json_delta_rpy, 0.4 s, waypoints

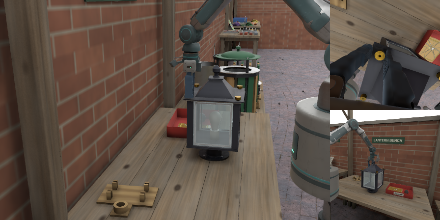R 597 -154 304, 1 0 -100, 21 -98 0, 32. Base. Camera 169 1271 684, 34 -90 -29, -94 -35 -1

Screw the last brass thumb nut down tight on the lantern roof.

{"arm": {"position": {"x": 10.4, "y": 7.4, "z": -0.3}, "rotation": {"roll": -0.3, "pitch": 0.2, "yaw": 52.7}}, "base": {"forward": 0.0, "left": 0.1, "turn_left": 0.0}}
